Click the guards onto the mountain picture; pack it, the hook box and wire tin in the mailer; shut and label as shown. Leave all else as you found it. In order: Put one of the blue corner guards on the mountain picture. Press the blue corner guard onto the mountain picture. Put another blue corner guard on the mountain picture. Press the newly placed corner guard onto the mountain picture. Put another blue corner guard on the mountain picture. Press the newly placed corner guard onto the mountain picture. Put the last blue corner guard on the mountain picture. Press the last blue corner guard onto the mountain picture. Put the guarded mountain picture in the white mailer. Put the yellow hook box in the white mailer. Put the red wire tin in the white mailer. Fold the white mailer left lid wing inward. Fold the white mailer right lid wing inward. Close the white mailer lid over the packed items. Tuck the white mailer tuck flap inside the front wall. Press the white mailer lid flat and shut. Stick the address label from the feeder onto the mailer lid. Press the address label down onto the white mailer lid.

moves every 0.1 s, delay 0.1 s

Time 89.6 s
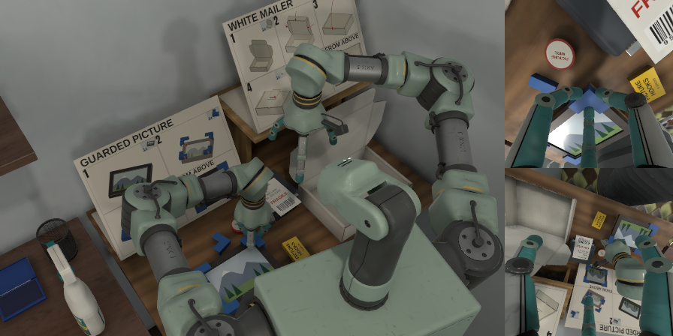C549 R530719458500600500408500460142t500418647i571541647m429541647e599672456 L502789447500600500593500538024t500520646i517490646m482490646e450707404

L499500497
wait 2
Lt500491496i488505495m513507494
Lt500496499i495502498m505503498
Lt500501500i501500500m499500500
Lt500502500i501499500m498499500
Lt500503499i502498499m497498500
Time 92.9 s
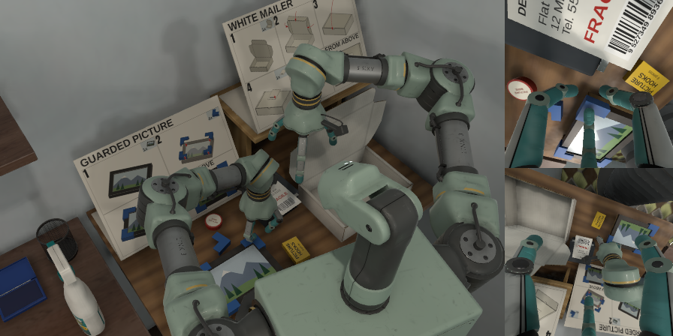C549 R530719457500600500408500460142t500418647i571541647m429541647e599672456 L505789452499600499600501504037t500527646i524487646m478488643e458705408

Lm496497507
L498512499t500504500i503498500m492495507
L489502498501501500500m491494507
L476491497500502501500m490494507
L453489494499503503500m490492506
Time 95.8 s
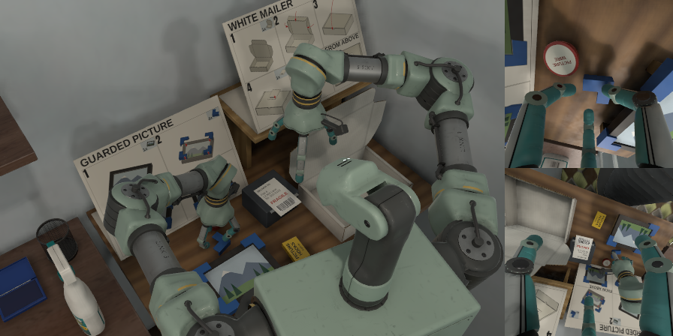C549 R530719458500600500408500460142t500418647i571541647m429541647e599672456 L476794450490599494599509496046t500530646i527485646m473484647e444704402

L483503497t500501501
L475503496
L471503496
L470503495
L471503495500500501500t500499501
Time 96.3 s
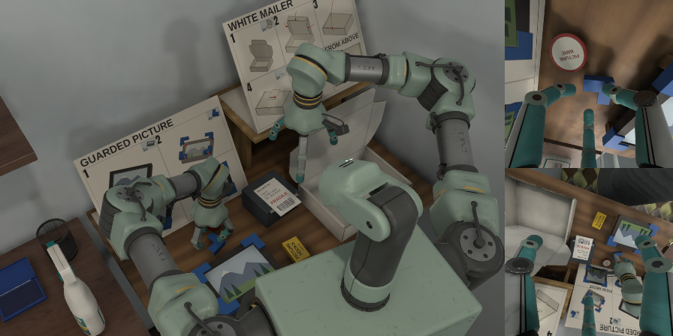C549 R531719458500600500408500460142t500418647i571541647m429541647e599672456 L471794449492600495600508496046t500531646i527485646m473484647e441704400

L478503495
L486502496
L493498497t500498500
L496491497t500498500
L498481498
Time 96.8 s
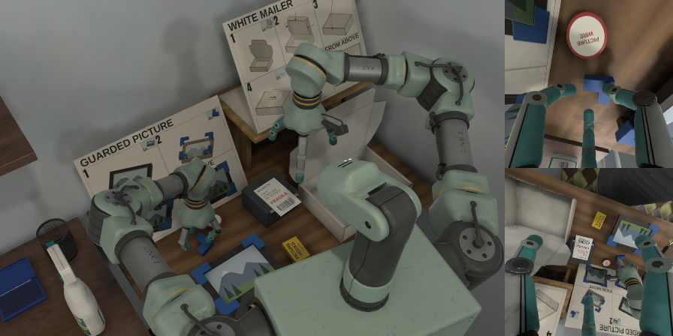C549 R530719458500600500408500460142t500418647i571541647m429541647e599672456 L464794449492600495600508496046t500531647i527485646m473484647e437703397

L499473498
L500476498e496490498
Lt500501500e499496500
hold
hold
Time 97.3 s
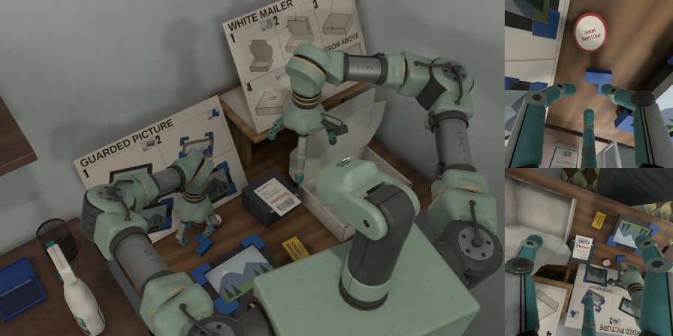C549 R530719458500600500408500460142t500418647i571541647m429541647e599672456 L463787448491599495600509496045t500530647i527485646m473484647e435699396

hold
hold
hold
hold
hold
hold
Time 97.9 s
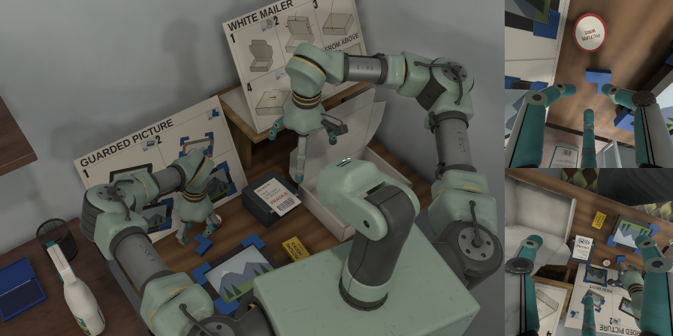C549 R530719458500600500408500460142t500418647i571541647m429541647e599672456 L463787448491599495600509496046t500531647i527485646m473484647e435699396

L501498499
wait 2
R495498513 L501483499500506499500
R490498526 L502468498500514498500
R485497537 L508456497500528496500
R485498538 L515458496500541494500
R489498527 L517486496500550493500
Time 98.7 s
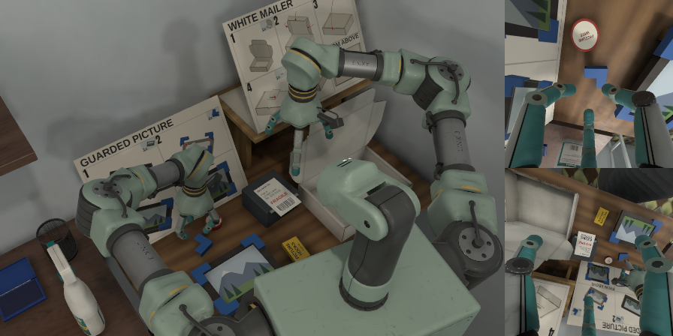C549 R528719464500600500408500460142t500418647i571541647m429541647e597671456 L464780448492600496598507484046t500531647i527485646m473484647e434693396

R494499515 L515519496500552493500
L510541496501546495500
R500499501 L506544497501536496500
L503531498501523497500
hold
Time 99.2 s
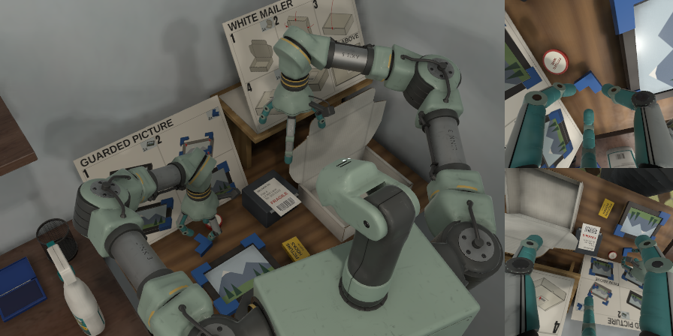C549 R525719472500600500408500460142t500418647i571541647m429541647e593670457 L469784448498600499570501429046t500531647i527485646m473484647e434695395

hold
L500501498
hold
hold
L500507499
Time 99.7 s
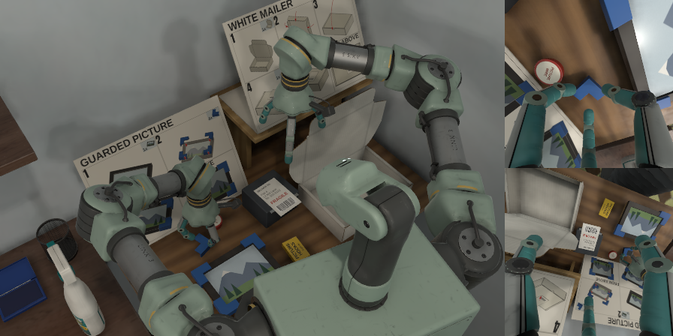C549 R525719472500600500408500460142t500418647i571541647m429541647e593670456 L470789448500600500563500422046t500531647i527485646m473484647e434698395

L500514499
L500520499
L500520499
L500517498
L500512499
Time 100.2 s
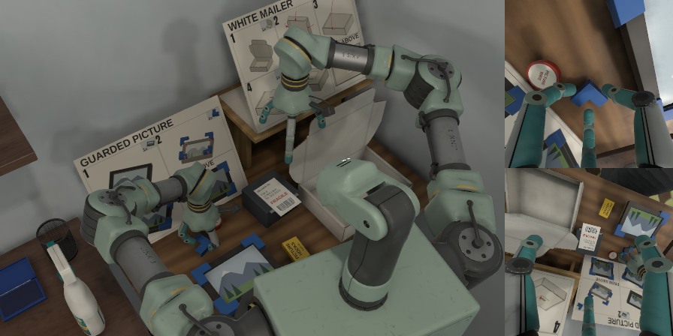C549 R525719472500600500408500460142t500418647i571541647m429541647e593670456 L469795448500600499563500422046t500531647i527485646m473484647e435702396

L501507499
hold
hold
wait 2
L500498498t500494499i496502500m504503500
hold
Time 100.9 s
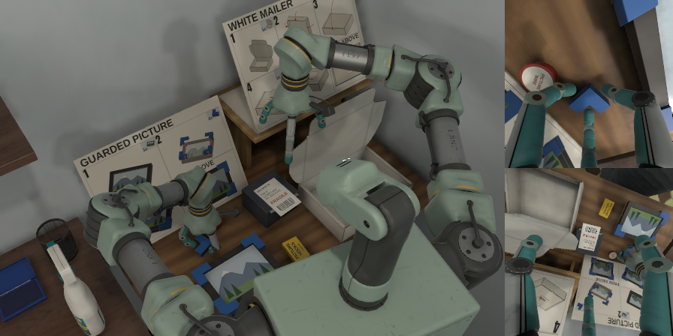C549 R525719472500600500408500460142t500418647i571541647m429541647e593670456 L470798448500600500563500422046t500531647i527485646m473484647e436704396

Lt500494500m504503500
Lt500496500i496502500m504502500
Lt500496500i496502500m504502500
Lt500495500i496502500m504502500
Lt500495500i496502500m504502500
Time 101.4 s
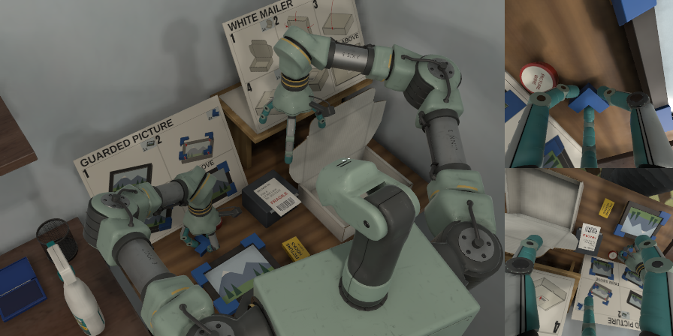C549 R525719472500600500408500460142t500418647i571541647m429541647e593670456 L470798448500600500563500422032t500523646i521488646m479488647e436704396

Lt500501500i496502500m505503500
Lt500498499i497502499m503502499
Lt500492497i492505496m509506495
Lt500486494i486508492m514508491
Lt500486494i485509492m516509491
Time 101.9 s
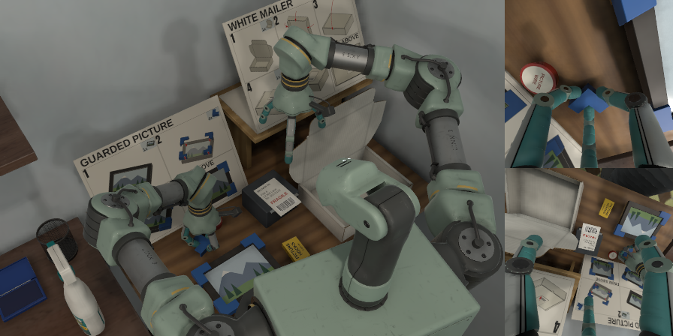C549 R525719472500600500408500460142t500418647i571541647m429541647e593670457 L469797448500600500563500422026t500521647i518489646m482490647e436704396

L501490498501501500500
L504475497501502500500
L514461492500505500500
L531455483500507500500m515510492
L549461474500510500500
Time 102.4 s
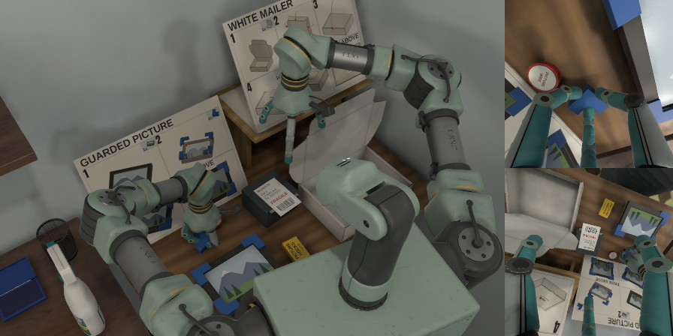C549 R525719472500600500408500460142t500418647i571541647m429541647e593670457 L471792447500600500561500421024t500519646i518490646m482489646e435700396

L562473466500511500500
L570486462500512500500
L573494461499511500500
L574497461499511500500e537508522
L573498461500511500500e543510523
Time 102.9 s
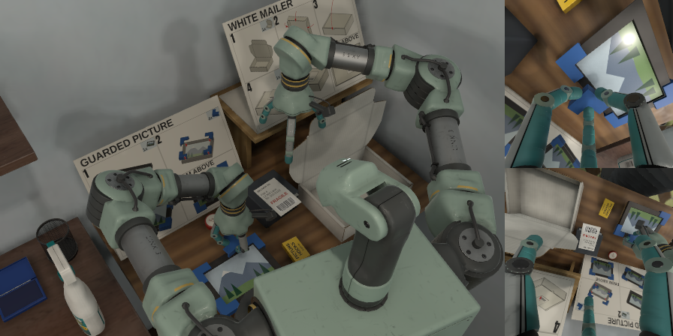C549 R525719472500600500408500460142t500418647i571541647m429541647e593670456 L493782436500600501549501413024t500519646i518490646m482489646e441693401

L568499463500510500500
L558499467500509500500
L543501475
L525504485500504499500
L511507492i486507493m514511492
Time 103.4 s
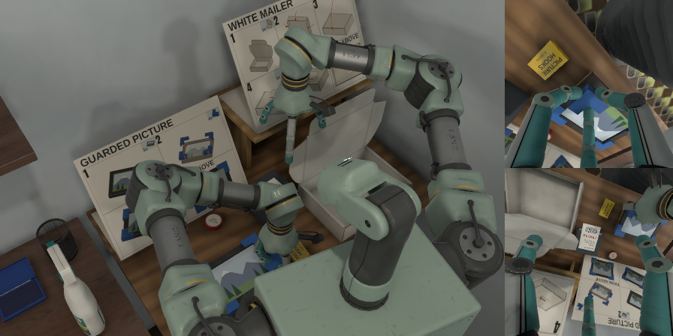C549 R525719472500600500408500460142t500418647i571541647m429541647e593670457 L519782423499600500537501407024t500519646i518490646m482489646e456696409

L503508497
L500506498
L500504499500500500500t500492496i491505496m510507495
hold
L500501499
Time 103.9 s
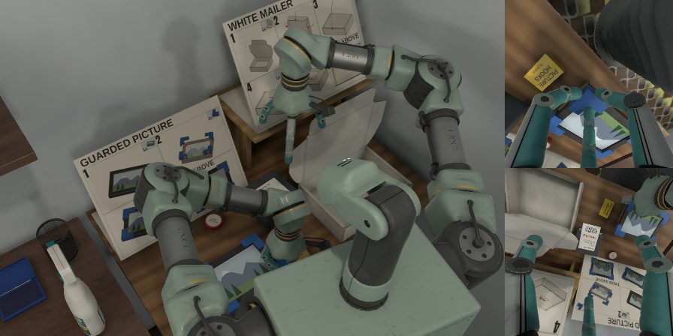C549 R525719472500600500408500460142t500418647i571541647m429541647e593670457 L522785421500600500536500407024t500519646i517490645m482490646e459698409

Lt500491496i492505496
hold
L499499498
hold
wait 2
L500503498500502500500
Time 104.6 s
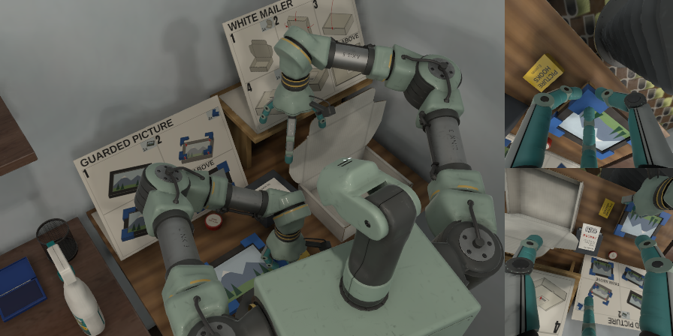C549 R525719472500600500408500460142t500418647i571541647m429541647e593670457 L522786421500600500536500407025t500519646i517490646m482490646e459699409

L500507498500504500500
L500509498
L498507498
L497504499
L495502499
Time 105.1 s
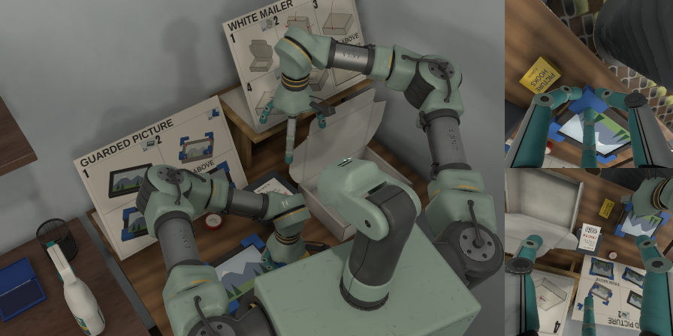C549 R525719472500600500408500460142t500418647i571541647m429541647e593670457 L522788421500600500533500406025t500519646i517490646m482490646e459700409

L495501499
hold
hold
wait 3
L498500499
hold
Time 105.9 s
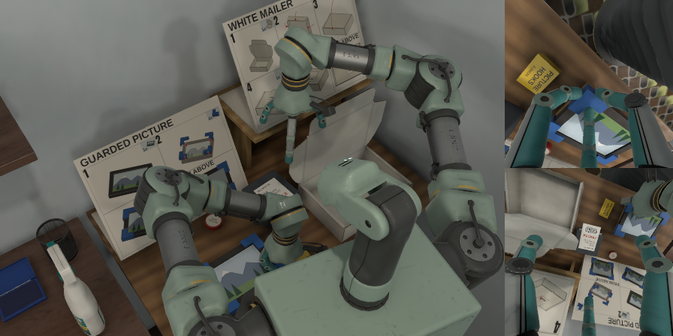C549 R525719472500600500408500460142t500418647i571541647m429541647e593670457 L520789421500600500533500406025t500519646i518490646m482490646e458700409

hold
L498499499
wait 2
Lt500492497i493505497m508507496
Lt500497499i497502499m503503499
Lt500501500i501500500m499500500
Lt500502500i502499500m499499500
Lt500503500i503498500m498498500
Lt500504500i503498500m497498500
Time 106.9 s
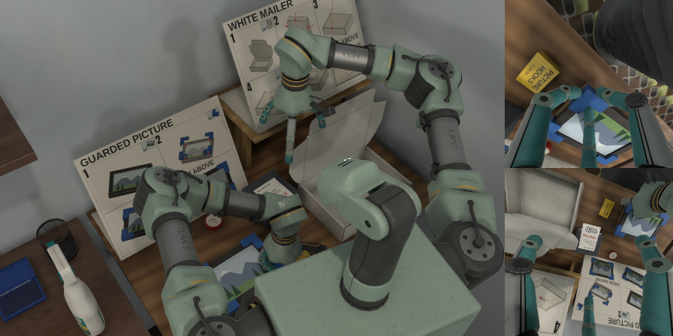C549 R525719472500600500408500460142t500418647i571541647m429541647e593670457 L520789422500600500533500406028t500521646i519489646m480489646e458700409

Lt500505500i504498500m495497500
Lt500504500m497498500
hold
Li501499501
hold
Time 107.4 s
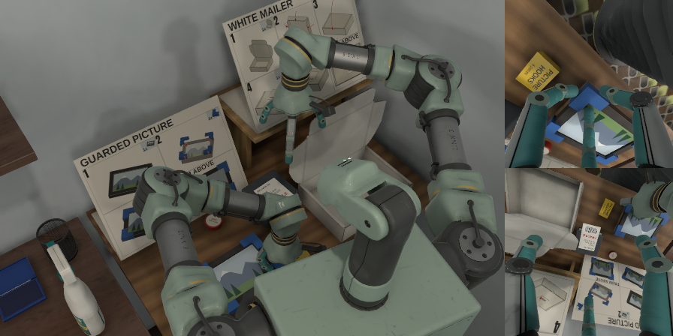C549 R525719472500600500408500460142t500418647i571541647m429541647e593670457 L520789421500600500533500406039t500527646i524487646m476487646e458700409

L500493498
L500487498
L500486498
L501490498
L505495498
L511498497
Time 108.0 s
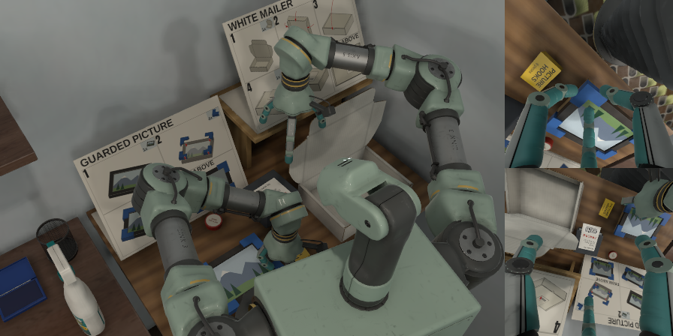C549 R525719472500600500408500460142t500418647i571541647m429541647e593670457 L520786421500600500533500406039t500527646i524486647m476487646e458698409

L517500496
L520501495
L516502496
L510505497
L504508498
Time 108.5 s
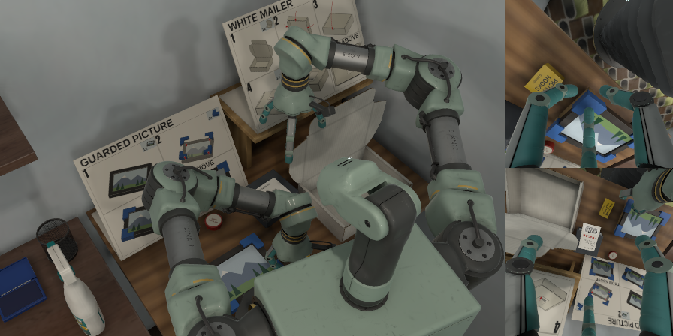C549 R525719472500600500408500460142t500418647i571541647m429541647e593670457 L526786420500600500533500406039t500527646i524486647m476486646e463699411

L501511498
L499512498
L500516497m499499501
L500515497
L501514497m497498504
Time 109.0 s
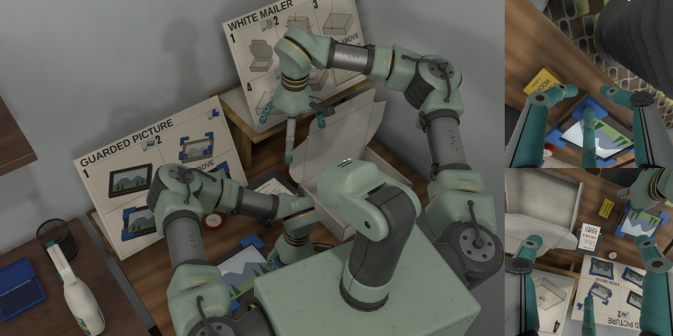C549 R525719471500600500408500460142t500418647i571541647m429541647e593670457 L527789421499600501533501406038t500527646i524486647m478488643e465701411

Lm497497506
Lm496497507
Lm495496508
Lm494496509
Lm493495509
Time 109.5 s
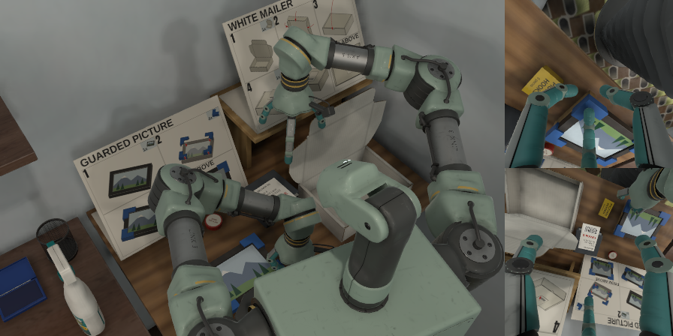C549 R525719471500600500408500460142t500418647i571541647m429541647e593670457 L526789421497600501533502406037t500527646i524486647m478488642e465701411

Lm492494509
R500500499 L502512496m491493509
R496509492500499500500 L501500494
R491522483500498500500 L499484491m490492509
R485538471500496500500 L494464483m490493507
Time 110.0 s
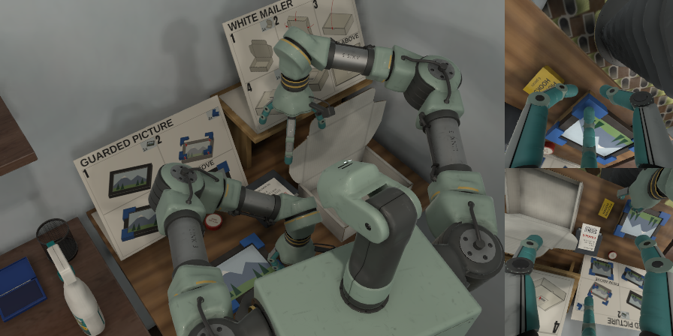C549 R525719471500600500408500460142t500418647i571541647m429541647e593671457 L527788420497600501533502406038t500527646i524486647m478487646e466700411

R479550461500495500500 L487445474m490495504e473464494
R475558454500494500500 L481432463m501502497e469456491
R473561449500493500500 L478430455m505505495e469454488
R474562449500493501500 L477430452m506505495e469454485
R474564450500493501500 L477434452
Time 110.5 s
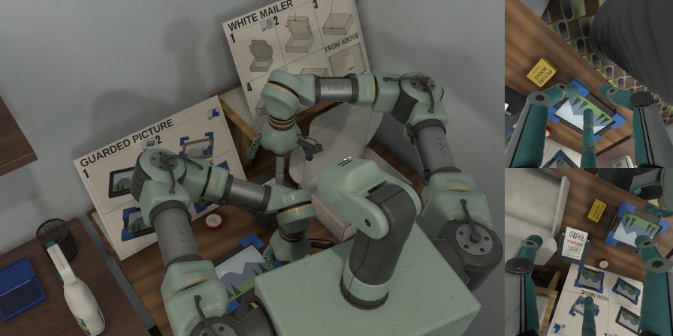C549 R517739458501600500411501454142t500418647i571541647m429541647e587684458 L522770411500600500533500406042t500527646i524486647m473484650e457687409

R475566451500493501500 L479442456
R475563452500493501500 L482449463
R475563451500493500500 L487464474
R475563451500493500500
R478556456500494500500
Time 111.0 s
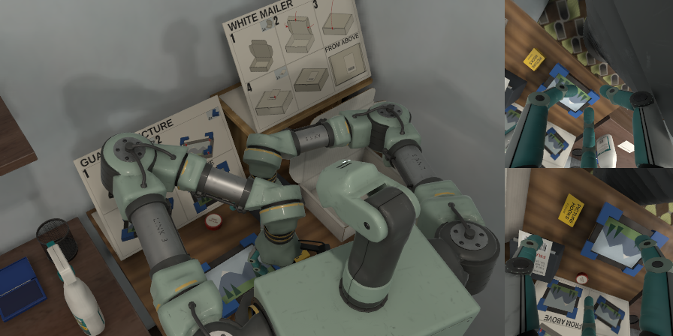C549 R507764439500600500416500446142t500418647i571541647m429541647e575703456 L515748395500600501533501405039t500527646i524486647m476486647e448672403

R482546464500495501500
R488531475
L501499499
hold
hold
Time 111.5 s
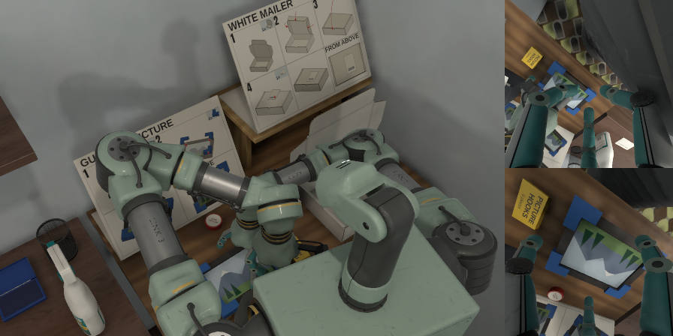C549 R500782426500600500419500441142t500418647i571541647m429541647e565716451 L514746393500600500533500405039t500527646i524486647m476486647e447670402

hold
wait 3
L502499499
hold
hold
hold
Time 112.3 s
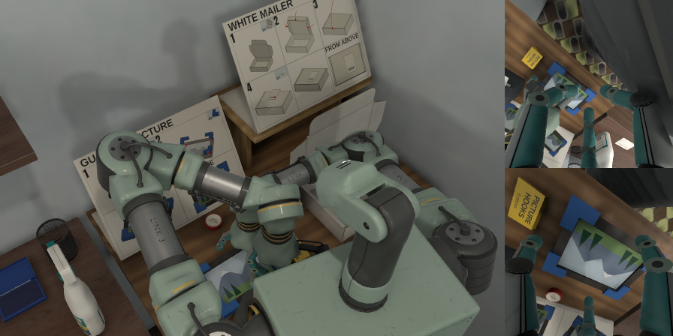C549 R500782425500600500419500441142t500418647i571541647m429541647e565716451 L514746394500600500533500406039t500527646i524486647m476486647e447670402

hold
Rt500499499i501501499m499501499
Rt500493496i507504496m493504496
Rt500483490i515509491m485509491
Rt500477484i521512485m479512485
Rt500480484i518511485m482511485
hold
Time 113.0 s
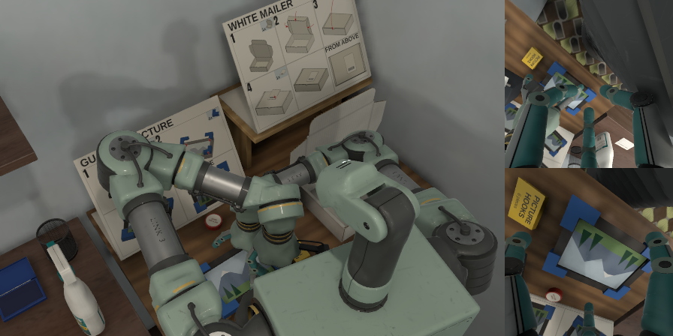C549 R500782425500600500419500441142t500402637i584549639m416549639e565716451 L514746394500600500533500406039t500527646i524486647m476486647e448670402

hold
Rt500499499
hold
R500502499t500505504i495497503m505497503
R500510499
R501519498t500505504i495497503m505497503
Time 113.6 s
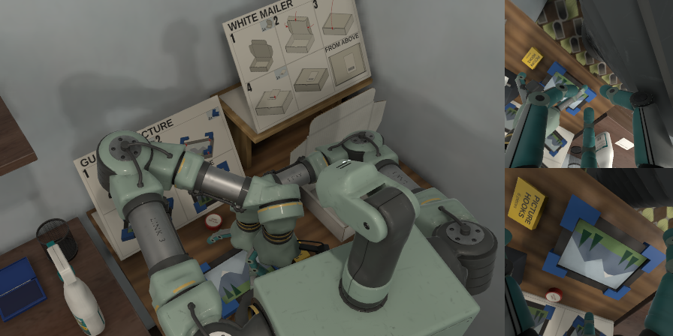C549 R500782426500600500419500441142t500394629i591553632m409553632e565716451 L514746394500600500533500406039t500527646i524486647m476486647e448670402

R501525498t500505504i497497502m503497502
R501526498t500504504i498498502m502498502
R501523499t500499500
R501517499t500505503i490494506m510494506
R500510499t500502501i499500500m501500500
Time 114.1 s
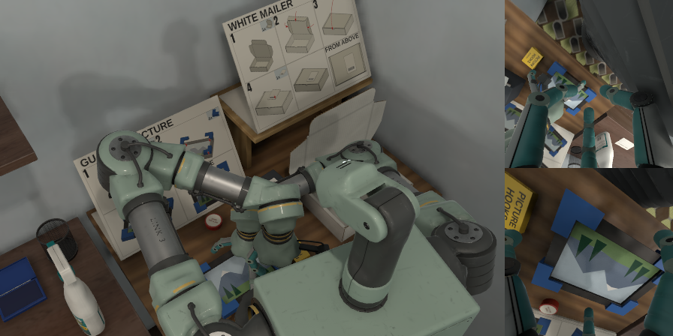C549 R500792425500600500419500441142t500398634i586549635m414549635e566722449 L514746394500600500533500406039t500527646i524486647m476486647e448670402

Rt500502502i501501499m499501499
hold
hold
R501499498
hold
Rt500504503i494496506m506496506
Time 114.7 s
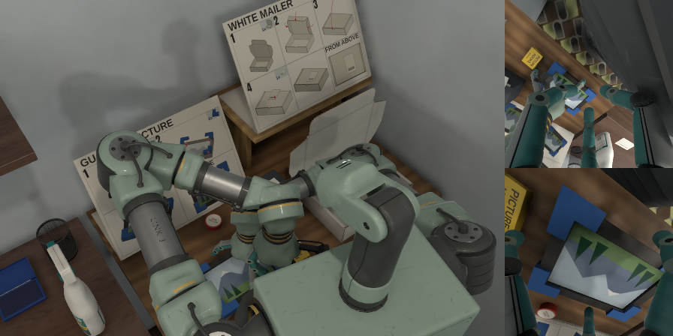C549 R500794425500600500419500441142t500401636i585549636m415549636e566724448 L514746394500600500533500406039t500527646i524486647m476486647e448670402

Rt500518511i482489510m518489510
Rt500512507i482489509m518489509
Rt500507504i481489508m519489508
Ri480491507m520491507
Rt500501500i479493506m522494506
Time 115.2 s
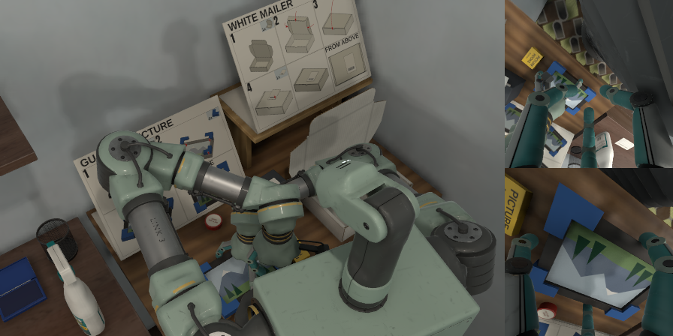C549 R500794425499600500419500441142t500414644i575540643m424541642e566724448 L514746393500600500533500406039t500527646i524486647m476486647e448670402

Ri479495506m521495506
Rt500504501
Rt500505502
Rt500506502
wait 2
Rt500504500i487497503m514496504
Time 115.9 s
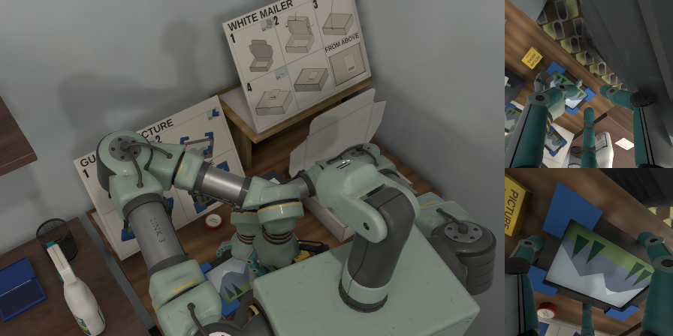C549 R500794425499600500419499441142t500421646i575539643m424540643e566724448 L514746393500600500533500406039t500527646i524486647m476486647e448670402

Rt500504500i485496504m515495504
Rt500504500
Rt500505500
Rt500504500
hold
Rt500505500
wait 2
R504484502
R510470506
R522456516
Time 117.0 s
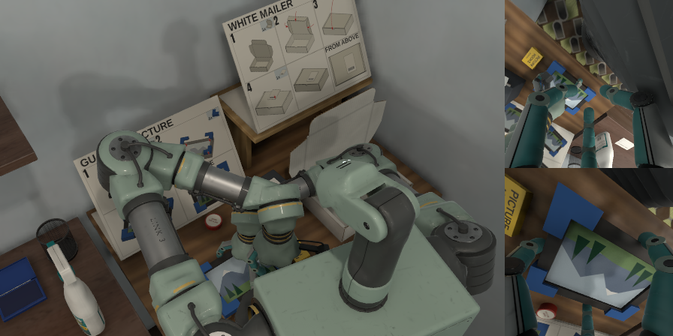C549 R500793425499600500419499441142t500425645i575539643m424540642e566724449 L514746394500600500533500406039t500527646i524486647m476486647e448670402

R536449524
R548451533
R556457540
R560468545
R562477548
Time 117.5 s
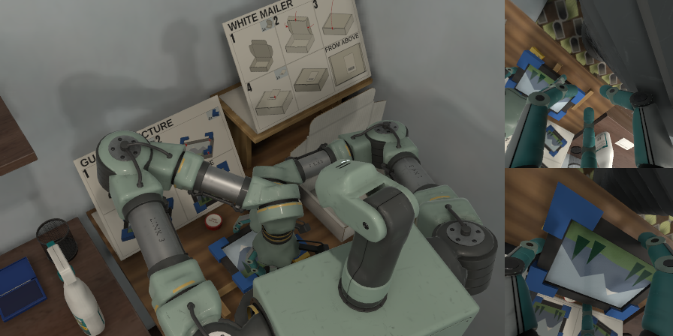C549 R514777435499600500419500441142t500425645i575539643m424540642e581711456 L514746394500600500533500405039t500527646i524486647m476486647e448670402

R562486551
R563492552
R563495553 L500499498
R563497553
R563498552
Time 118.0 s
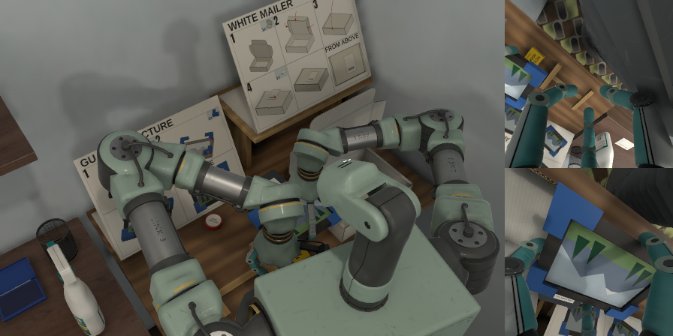C549 R538771456499600500420499441142t500425645i575539643m424540642e608704456 L514746394500600500533500406039t500527646i524486647m476486647e448670402

R562498552
R562498553e538487487
R562498553
R561501552
R558507548
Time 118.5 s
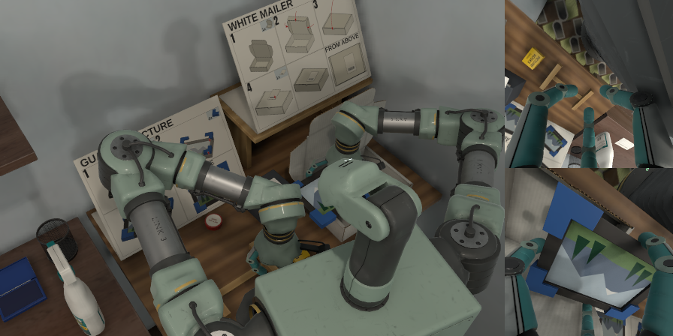C549 R562771477499600500420499441142t500425645i575539643m424540642e626699450 L515746394500600500533500406039t500527646i524486647m476486647e448670402

R546516537
R531521526
R517517513
hold
hold
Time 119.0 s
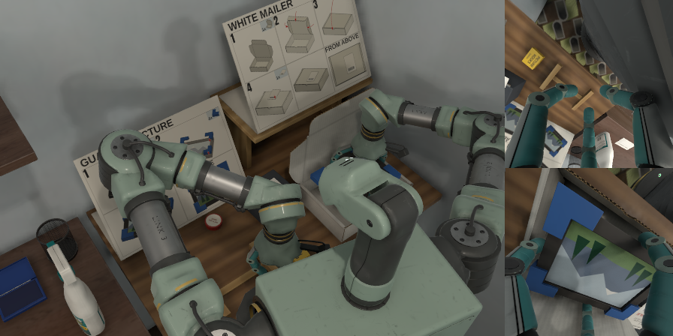C549 R579778492499600499419499441142t500425645i575539643m424540642e632701448 L515746394500600500533500406039t500527646i524486647m476486647e448670403

R500498499
hold
hold
hold
hold
R498497498
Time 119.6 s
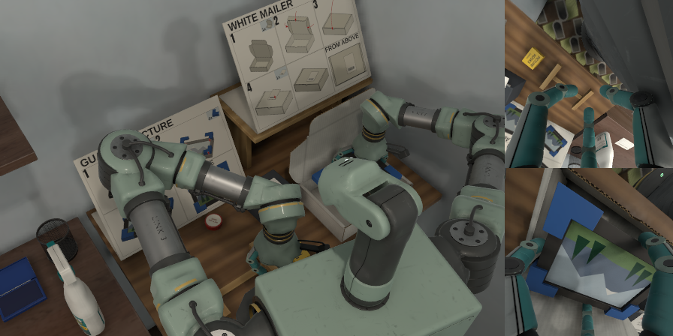C549 R580779493500600500419500441142t500425645i575539643m424540642e632701447 L515746394500600500533500406039t500527646i524486647m476486647e448670402

hold
hold
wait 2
R498502498
R498508497499501501500
R498517497
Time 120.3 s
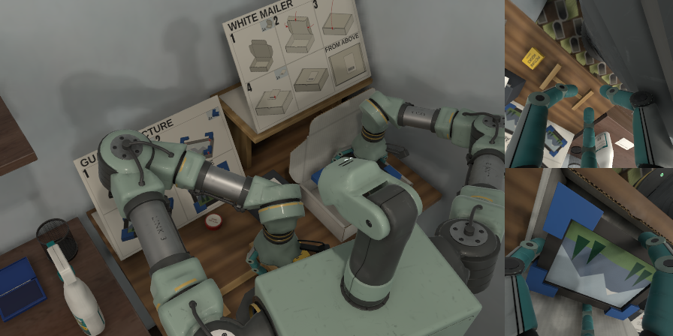C549 R579779493500600500419500441142t500425645i575539643m424540642e632702448 L514746394500600500533500406039t500527646i524486647m476486647e448670403

R499524497
R499530498
R499533498
R499530499
R500526498
